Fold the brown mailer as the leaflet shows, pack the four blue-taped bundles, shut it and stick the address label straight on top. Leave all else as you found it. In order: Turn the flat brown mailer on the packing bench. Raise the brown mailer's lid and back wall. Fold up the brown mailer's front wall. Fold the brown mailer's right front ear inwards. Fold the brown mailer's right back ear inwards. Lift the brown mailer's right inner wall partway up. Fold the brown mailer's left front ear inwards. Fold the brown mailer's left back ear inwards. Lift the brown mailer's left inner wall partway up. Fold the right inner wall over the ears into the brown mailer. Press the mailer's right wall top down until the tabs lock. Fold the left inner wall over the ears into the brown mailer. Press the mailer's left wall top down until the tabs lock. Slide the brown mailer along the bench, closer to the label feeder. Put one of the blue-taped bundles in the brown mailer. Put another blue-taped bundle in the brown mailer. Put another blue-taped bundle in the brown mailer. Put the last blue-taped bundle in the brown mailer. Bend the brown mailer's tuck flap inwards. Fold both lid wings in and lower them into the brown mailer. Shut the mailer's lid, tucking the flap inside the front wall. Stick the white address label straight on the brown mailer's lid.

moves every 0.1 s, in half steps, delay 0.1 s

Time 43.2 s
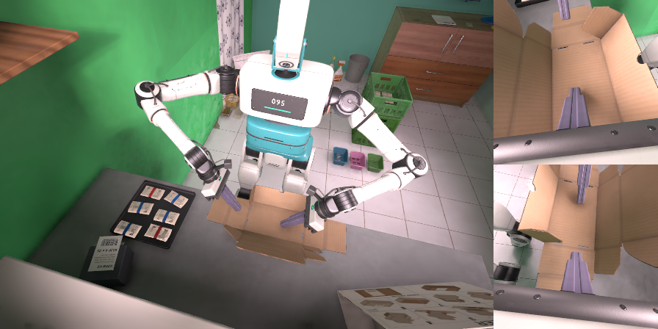C549 R490707371549585481475494403000e414630441 L537716363438578509524508597000e645664393

R436520426512498507500e530516455
R461514408510498503500e550520430
R484510404508498499500
R503510413507498495500
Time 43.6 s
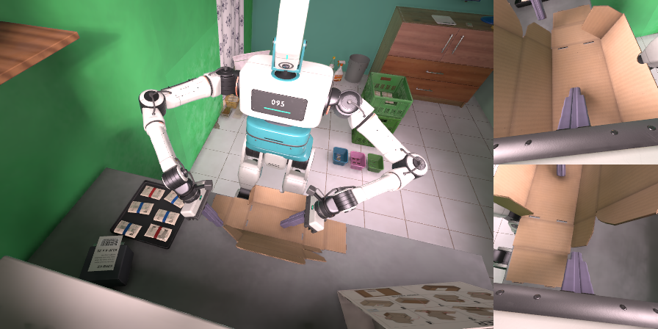C549 R478710354547587490476502403000e424634428 L537716363438578509524508597000e645664393

R532512446502500491500
R554510484499500489500
R548508523
R531506548499502502500
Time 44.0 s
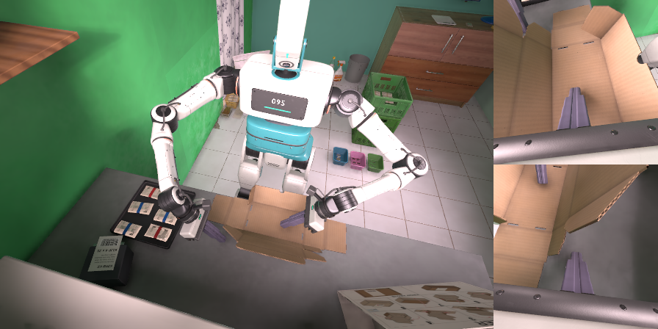C549 R485712346554584492478505403000e429639423 L537716363438578509524508597000e645664393

R517494559495504506500
R517486562493502509500
R527482560489502507500e467456538
R540480549485504503500
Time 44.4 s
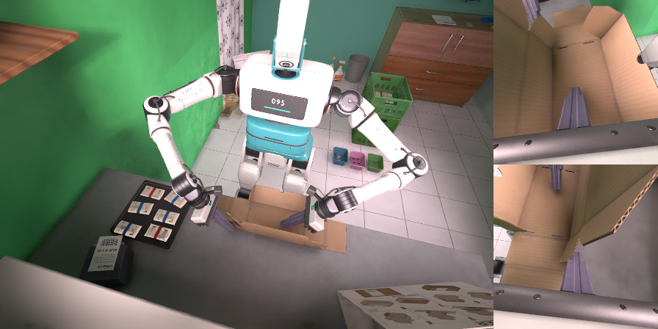C549 R490711359549586487476499403000e420631432 L537716363438578509524508597000e645664393

R552480528481504495500
R561484507478504485500
R561492487482502481500
R556500471488500483500
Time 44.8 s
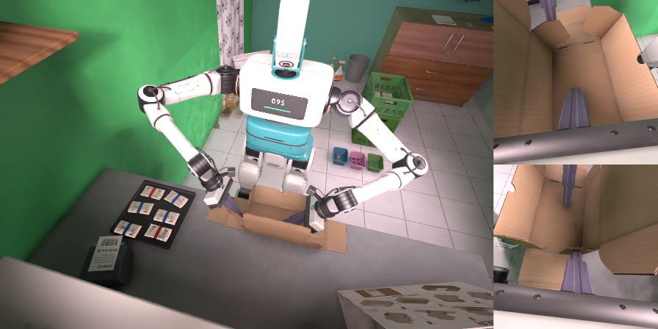C549 R501707364553580472471486405000e418630435 L537716363438578509524508597000e645664392

R549512454
R537520447
R520514465
R505502494502500501500
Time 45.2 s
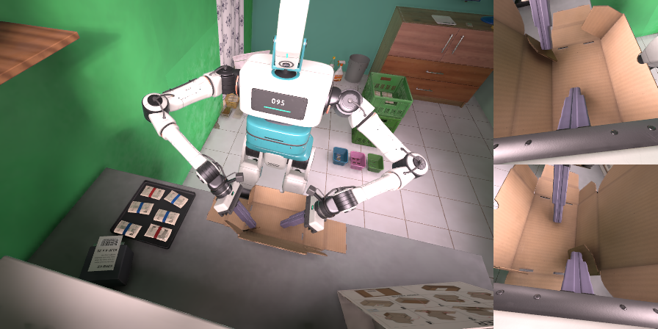C549 R511709355557576469471484406000e424634427 L537716363438578509524508597000e645664393

R491486531507498501500
R479474565512496501500
R462478580511498506500e466460547
R447490580510500513540e463460553
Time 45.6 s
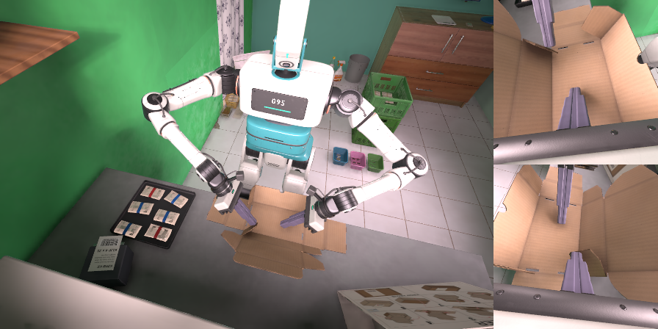C549 R508705364557578474473489405000e419629434 L537716363438578509524508597000e645664392

R429502564513500523540e475464541
R416512545517498534540e491462521
R407518534521498542540e505462504
R403518526521500545540e513462493
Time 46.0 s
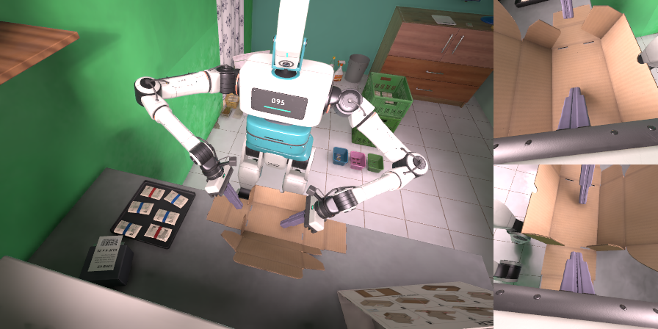C549 R492706377540590483475493404021e416621440 L537716363438578509524508597000e645664393

R405520524521500545540e521464483
R411524522521500542540e527468475
R438536514517500536540e530484465
R468544505510500529537
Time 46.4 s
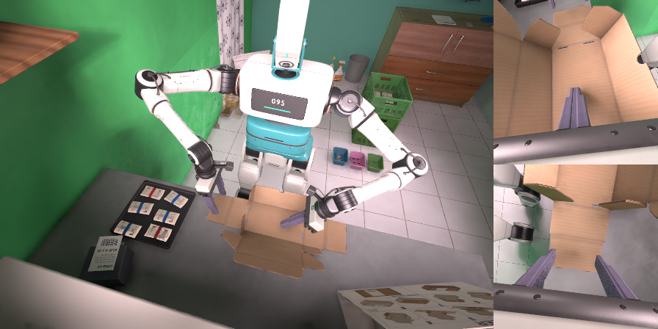C549 R472710382510599496476499403101e421615435 L537716363438578509524508597000e645664392

R487532500505500517500
hold
hold
hold
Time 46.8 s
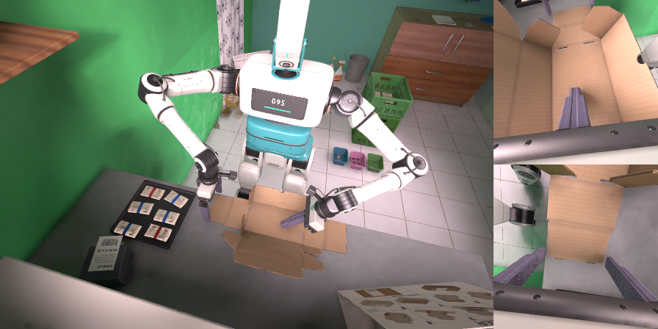C549 R470715383500600500476500403128e423615432 L537716363438578509524508597000e645664393

R501502498
hold
R501506498
R500512497
R498514496
R498512499
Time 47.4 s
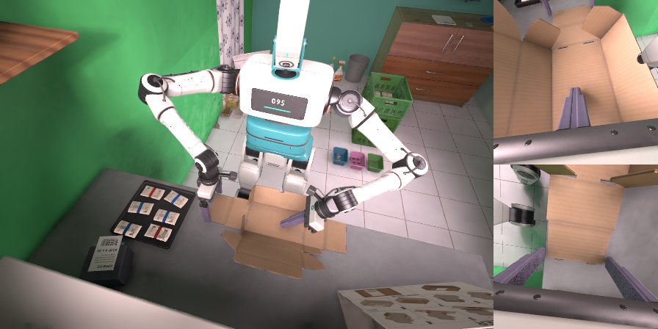C549 R470717383500600500476500403128e423616431 L537716363438578509524508597000e645664393

R500508500
hold
hold
R500502497500500500492
hold
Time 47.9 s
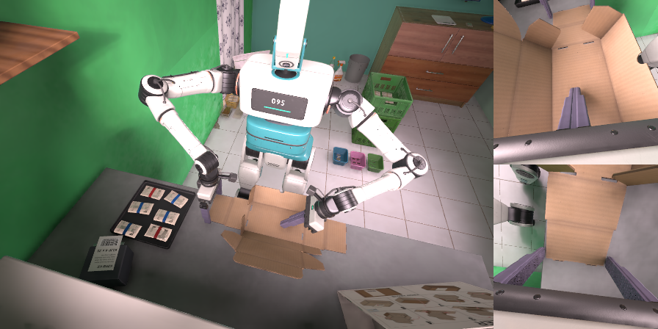C549 R470718383500600500476500403128e424617431 L537716363438578509524508597000e645664393

hold
hold
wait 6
R501498498
R504484498
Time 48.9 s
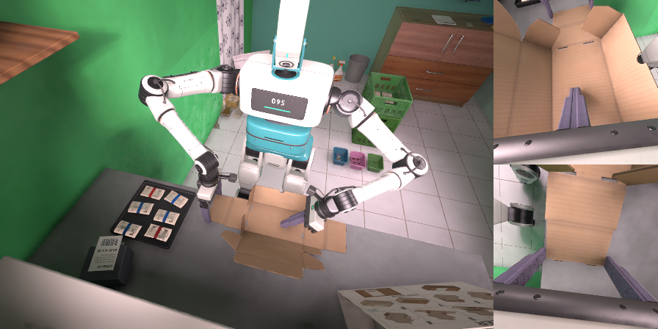C549 R470718383500600500476500403122e424617431 L537716363438578509524508597000e645664393

R507464498500500503500
R517444495502500507500
R526430493504500514500
R539426490505500517500e556448471
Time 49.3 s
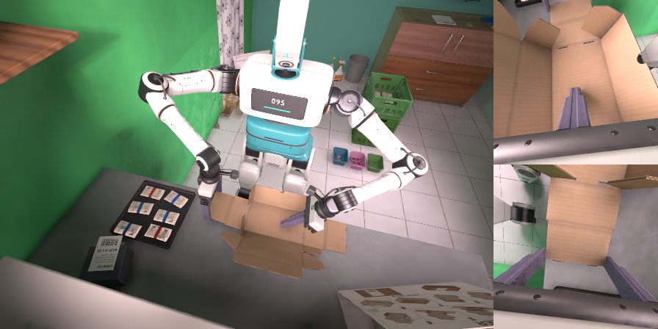C549 R471709382495600501476500403122e428610429 L537716363438578509524508597000e645664393

R550428486505500519500
R559434483505500522500
R565444482505498522500
R572456480504498524500
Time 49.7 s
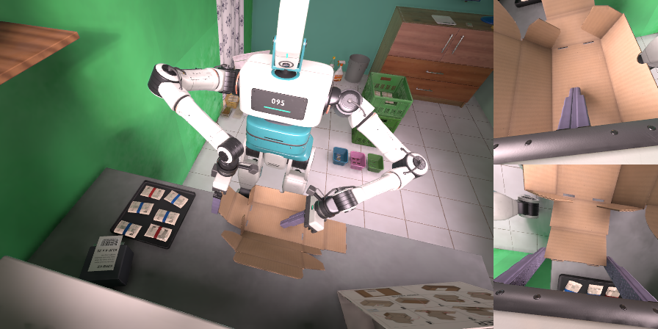C549 R482693380478597506476500403122e446601420 L537716363438578509524508597000e645664392

R579466478504498524500
R584478477505498522500
R575488480504498518500
R517504495500498500500
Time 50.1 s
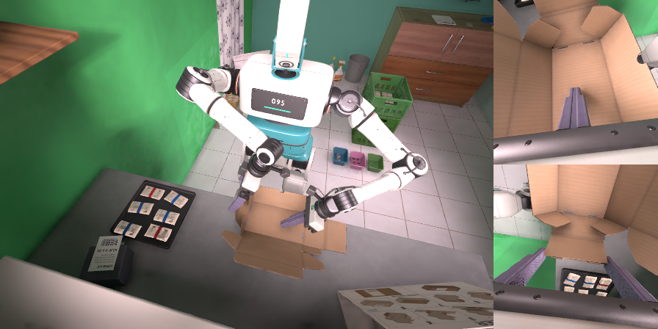C549 R498685376460591511475501403122e471601412 L537716363438578509524508597000e645664392

R451518510494498482500
R422532518493498474500e379488540
R422540518493498474500
R431548517493498474500
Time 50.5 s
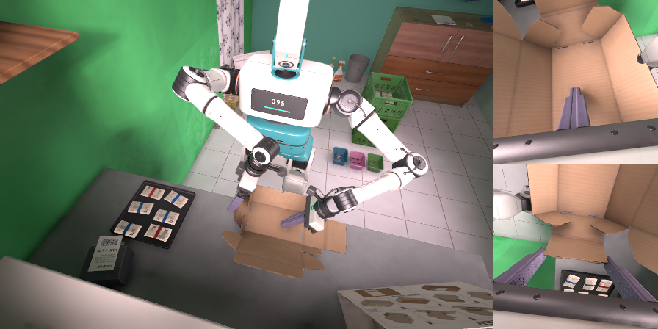C549 R488689378471596507476500403122e450600419 L537716363438578509524508597000e645664393

R438550514493498477500 L505516507
R464534507497500485500 L519482508502498491500
R488514503 L536444513501498486500
R478502505 L544420522498498486500
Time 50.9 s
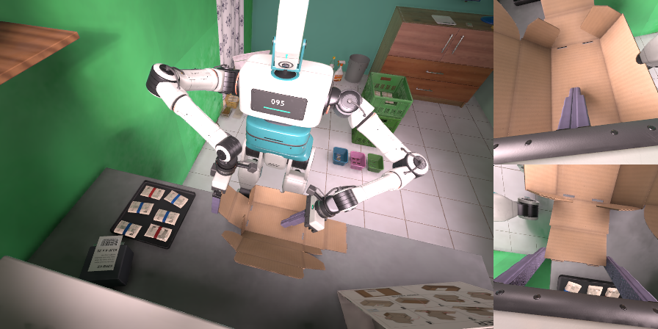C549 R478697381486599504476500403122e435604426 L539713364441580509523506597000e647660392

R459500511 L549426538498498486500
R449500513 L551440555500500487500
R454502512502500501506 L556454567501500488500
R472502506 L557472573503502487500
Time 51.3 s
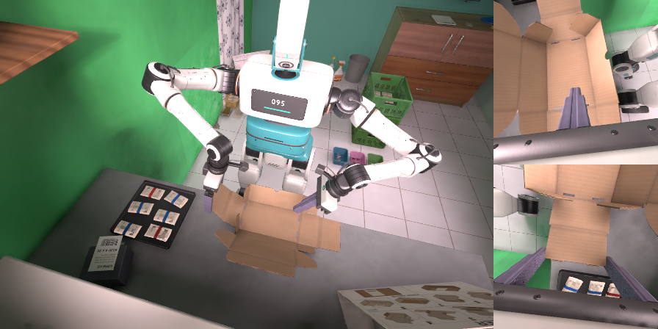C549 R469697383486599504476500403122e429605431 L550697374449586507523505597000e656650398

R490500503 L556490575504502485500
R499500502499500502500 L553514575506502487500
R500498500 L550534573507504488500
R497482500500500497500 L531526545505504491500
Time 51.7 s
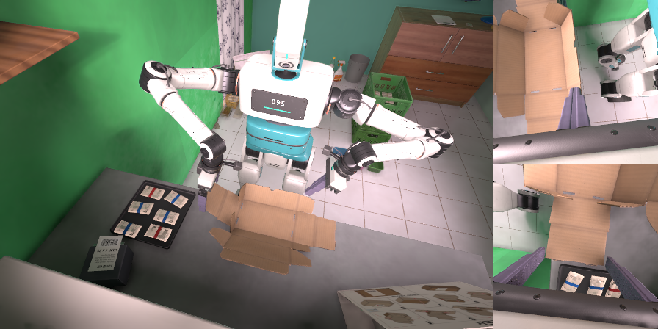C549 R467697384485599504476500403128e428605432 L563697390458590510524501597000e663641408

R492466501499500494500e488484521
R489460501498500493500 L500502500
R490462503498500493500
R496478502
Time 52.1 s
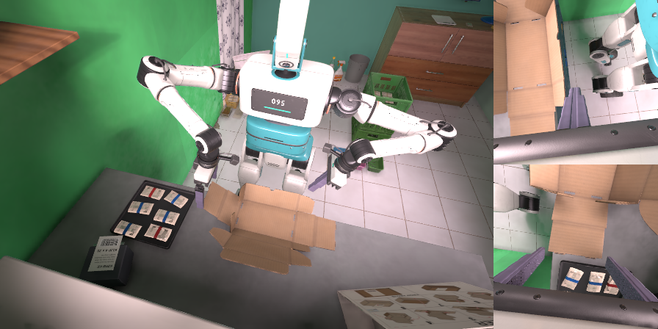C549 R465690384489599503476500403128e425602437 L565699394461591511525499597000e664641409

R499494502
R500500500 L500500500
hold
R506500499501500498460
R535502492499500492460
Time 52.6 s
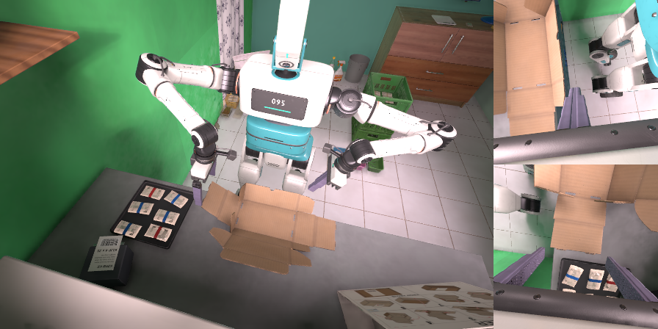C549 R465688384490599502476500403128e425602438 L565699394461591511525499597000e664641409

R568504482496500486460
R583506479495500483500
R583504479495500481460e521506473
R583504479495500481460e521506476
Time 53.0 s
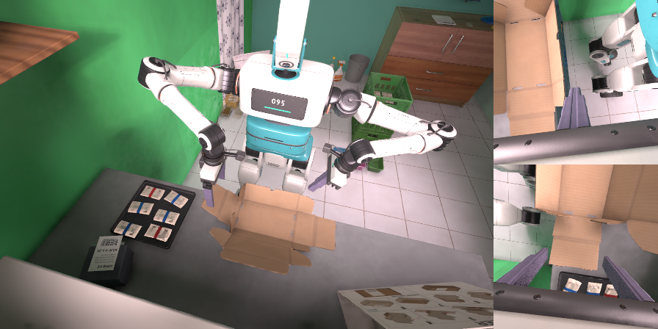C549 R480688380501600500476500403093e429603432 L565699394461591511525499597000e664641409

R583504479495500481464e520510475
R582508481495500481500
R575514480495500478500
R565528482493500474500
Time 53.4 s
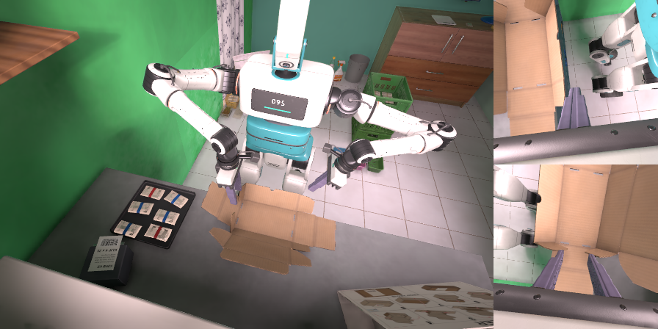C549 R498690376515599497476500403050e433607426 L565699394461591511525499597000e664641409

R552542485492500471500
R537560489492500468500
R529572490490500464500
R525580491490500464500e462582516
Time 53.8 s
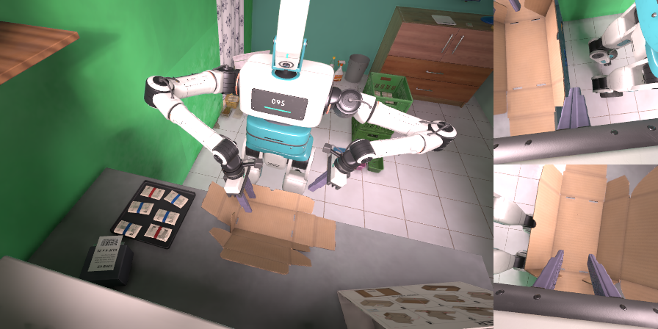C549 R508701373537593491476501403050e427620426 L565699394461591511525499597000e664641409

R522578492490500467500e469584516 L501508498
R512556494495500478500e480560512 L506544489493498502500
R504534498 L507578478489496504500
R500524500 L500564462486496504500
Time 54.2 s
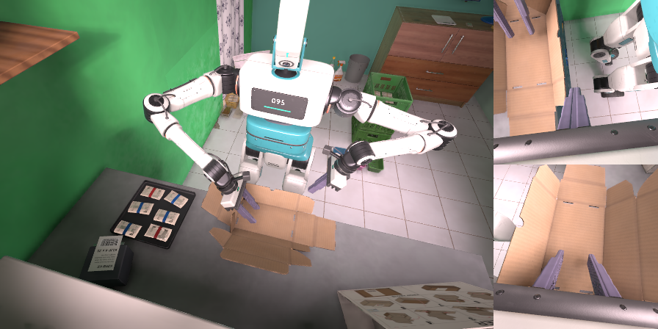C549 R512715371555583487476500403050e424633428 L566706392460591508524502597000e665640411

R502522501 L492530443485496503500
R499520502 L487502433486496502500
L484488434490498503500
L472484439492498507500
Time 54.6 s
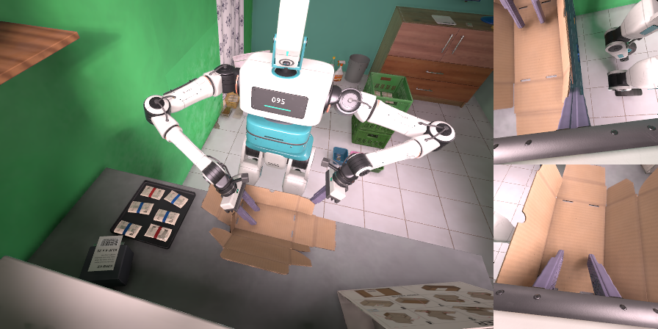C549 R512716371555582486476500403050e423634428 L564711380457590498522512597000e662644407

L458482449494498513500
L448482469499500520500
L440486488504502524500
L440492511510502523500
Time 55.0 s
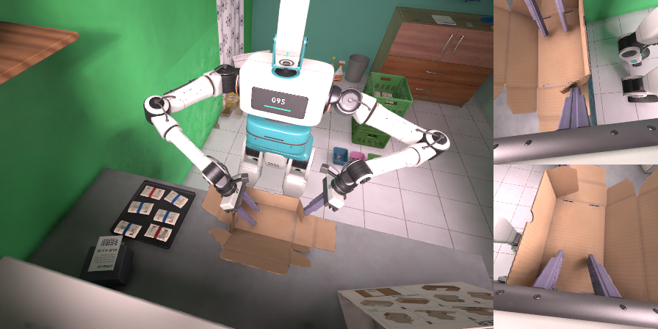C549 R512716371555582486476500403050e423634428 L554708371447585497520516597000e659650403

L446500529515504520500
L455508544520506511500
L466514552523508500500
L483510535
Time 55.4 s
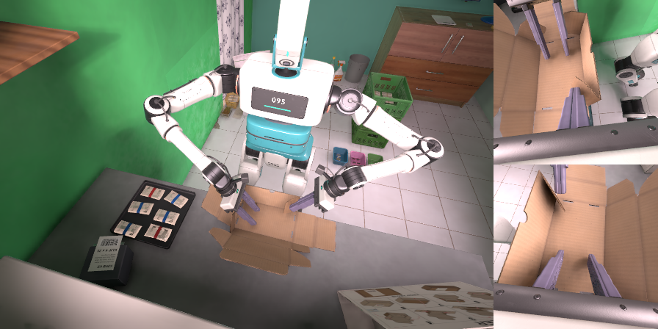C549 R512716371555582486476500403050e423634428 L544708379439579509522506597000e654656399

L495500506
L510484467494498501500
L523472432487494500500
L543480414488496496500
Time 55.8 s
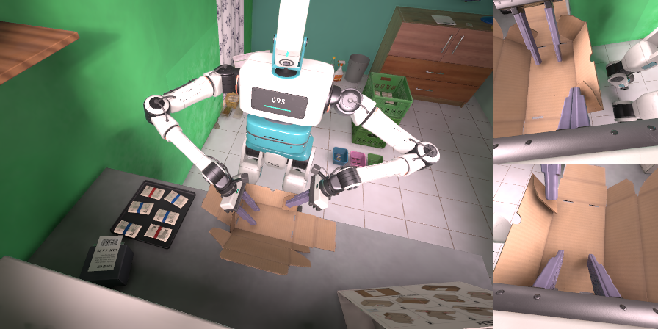C549 R512716371555582486476500403050e423634428 L544706377439579509523506597000e655654399

L557494412493498489500
L564508413498500486500
L567520415504502485500
L561524413506502487500
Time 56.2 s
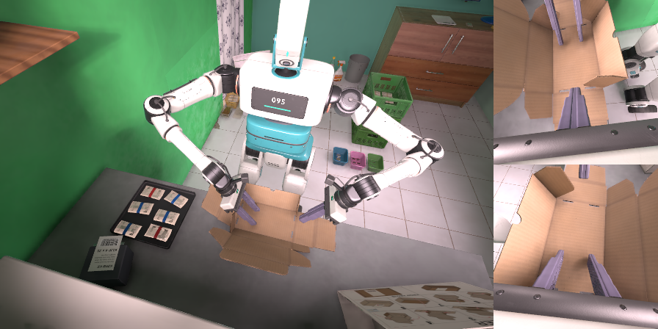C549 R512716371555582486476500403050e423634428 L556706358446584506522508597000e654653397

L550524412506502487500
L523520403506502489500
L491514399506502492500
L468512408508500496500
